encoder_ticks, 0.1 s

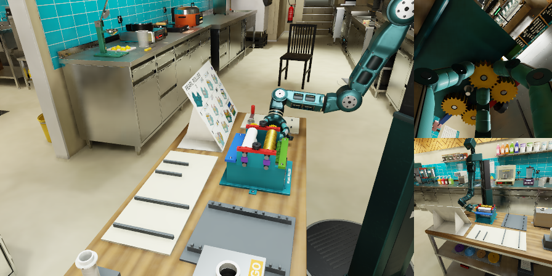R joints -49 12 81 49 -88 -98, 147 427 89, -80 60 -3, -13 -12 98, 29, tips 0 -22 153, 20 12 153, -20 12 152. Torso joints 717. Base. Camera -646 1012 603, 82 -34 -47, -39 -92 -3
1488,2185,2973,2603,1042,937,29,0,-22,153,20,12,153,-20,12,152,717,0,0,2048

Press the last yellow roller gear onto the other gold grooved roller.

1485,2186,2972,2602,1044,939,31,0,-24,153,21,12,153,-21,13,152,717,0,0,2048
